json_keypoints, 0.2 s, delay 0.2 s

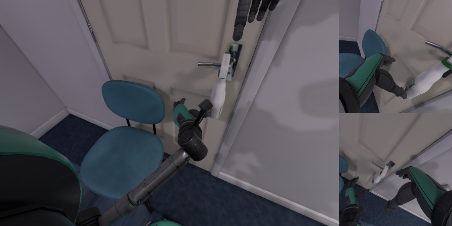R 485 58 1198, 0 0 -100, 100 0 0, 96, tips 15 -12 123, 21 106 124, 4 106 125, -13 107 122, -28 104 102. L 524 149 896, 87 -20 -46, -24 -97 -5, 96, tips 15 12 123, 21 -106 124, 4 -106 125, -13 -107 122, -28 -104 102. Camera 132 38 1291, 60 34 -72, 44 -89 -6
{"right": {"points": [485.0, 58.3, 1318.1, 427.0, 58.1, 1198.1, 543.0, 58.2, 1198.1], "thumb": [14.9, -12.0, 123.1], "index": [21.1, 105.6, 124.2], "middle": [3.9, 106.3, 125.3], "ring": [-12.6, 106.7, 121.6], "little": [-28.2, 104.3, 102.2]}, "left": {"points": [420.1, 172.9, 950.6, 510.1, 93.2, 893.0, 538.5, 205.6, 898.7], "thumb": [15.0, 12.1, 123.1], "index": [21.1, -105.7, 124.2], "middle": [4.0, -106.2, 125.3], "ring": [-12.6, -106.9, 121.6], "little": [-28.2, -104.4, 102.2]}}

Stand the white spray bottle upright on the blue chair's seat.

{"right": {"points": [485.0, 57.9, 1317.8, 427.0, 57.8, 1197.8, 543.0, 57.9, 1197.8]}, "left": {"points": [422.9, 95.3, 938.9, 526.9, 29.7, 887.4, 535.6, 145.4, 888.3], "thumb": [15.0, 12.0, 123.1]}}
